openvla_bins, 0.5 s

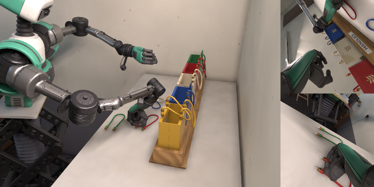R -10 152 1200, 11 93 35, -85 -9 52, 0, tips 18 35 106, 19 57 107, 6 43 68, -10 40 61, -21 39 55. L 89 -166 1323, 99 9 8, -4 -41 91, 10, tips 17 -29 107, 18 -65 108, 6 -43 74, -10 -40 66, -21 -39 60. Base. Camera 641, -1 -91 -42

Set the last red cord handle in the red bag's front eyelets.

129 113 122 131 129 127 1 129 134 124 129 122 124 128 128 126 128 128 126 127 128 126 128 128 128 128 128 128 27 128 128 128 128 128 128 128 128 128 128 128 128 128 128 128 128 128 128
